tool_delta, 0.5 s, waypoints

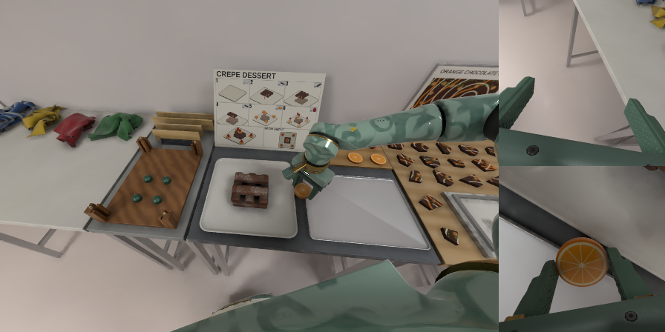R 176 493 315, 1 100 0, -64 1 77, 56. L -668 177 -62, -63 65 43, 57 1 82, 102. Base. Head -15 50. Camera 549, 0 77 64, 100 0 0

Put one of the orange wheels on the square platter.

R616483517500502499499 L500500501499499501500 B500500500
